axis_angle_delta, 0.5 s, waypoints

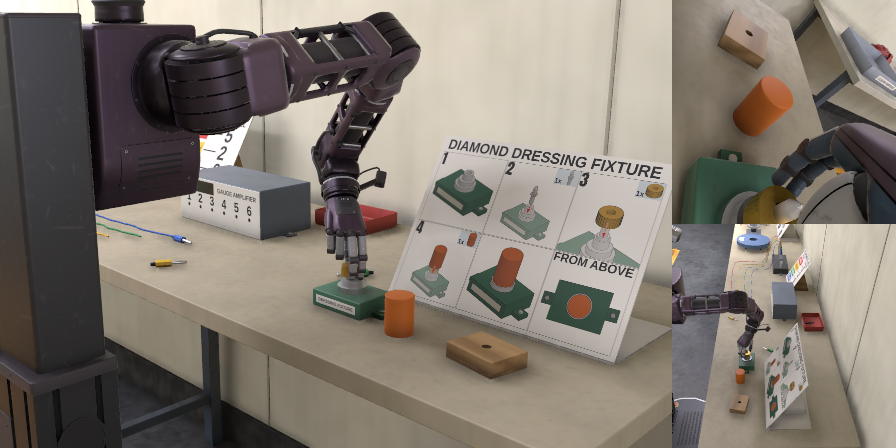R 416 -67 919, 0 1 -100, -58 -81 0, 44, tips 12 11 104, 20 68 106, 5 68 106, -8 34 56, -18 33 50. Base. Camera -503 -943 1322, 69 68 -25, 71 -71 0

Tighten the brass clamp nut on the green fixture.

rotation: 0.00 -0.01 1.00 64.4; gripper: 4.5; index: 0.0 0.1 0.0; middle: 0.0 0.0 0.0; ring: 0.0 0.0 0.0; little: 0.0 0.0 0.0
base: 0.0 0.0 0.0
